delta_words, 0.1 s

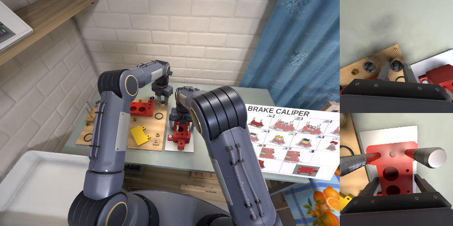R 62 648 443, 0 100 0, 100 0 -8, 100. L -41 633 611, 0 100 0, 83 -1 -55, 37. Base. Head 12 50. Camera 1502, 0 77 64, 100 0 0

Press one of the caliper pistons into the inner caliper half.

R up 6 L up 6 close 36 B500500500
